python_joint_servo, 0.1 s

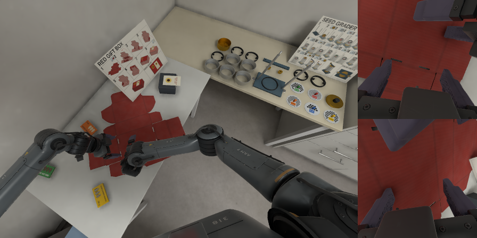R joints 48 -9 -93 73 -46 -76 47, 416 170 49, 62 2 -79, 79 3 62, 94. L joints 51 59 -71 102 -68 -11 44, 430 273 91, 4 -25 -97, -99 -16 0, 94. Torso joints 481. Base. Camera 213 -17 808, 35 -11 -93, -30 -95 0
right.servo_j([0.830, -0.161, -1.627, 1.275, -0.811, -1.332, 0.827])
right.gripper.move(0.094)
left.servo_j([0.894, 1.025, -1.237, 1.781, -1.188, -0.194, 0.762])
left.gripper.move(0.094)
torso.move(0.481)
base.move(0.000, 0.000, 0.000)

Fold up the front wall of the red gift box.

right.servo_j([0.827, -0.112, -1.655, 1.349, -0.807, -1.338, 0.840])
left.servo_j([0.890, 1.002, -1.240, 1.781, -1.187, -0.210, 0.778])
left.gripper.move(0.077)
